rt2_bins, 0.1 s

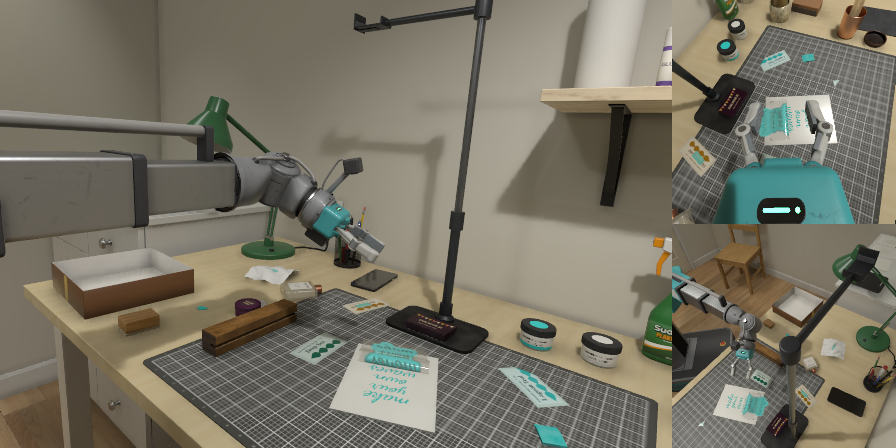R 505 -633 196, -31 -82 -49, -93 36 0, 47. Camera -86 -504 358, 97 -11 -20, -10 -99 6

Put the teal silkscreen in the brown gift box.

0 128 128 121 128 128 128 83
